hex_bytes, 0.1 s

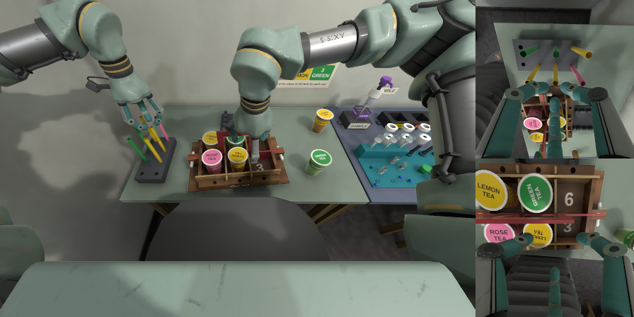R 38 353 305, 2 99 12, 91 3 -41, 78, tips 0 -47 146, 41 24 147, -40 24 147. L -273 333 381, 0 100 0, -51 0 86, 22, tips 0 19 147, 17 -10 147, -16 -9 146. Base. Head 0 54. Camera 512, 0 81 58, 100 0 0

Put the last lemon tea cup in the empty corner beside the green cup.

86C9147FC7F97F07FC7338008008008008008008008008007FC7FD7FE800800800D6C800800800800800800800800800800800800800800
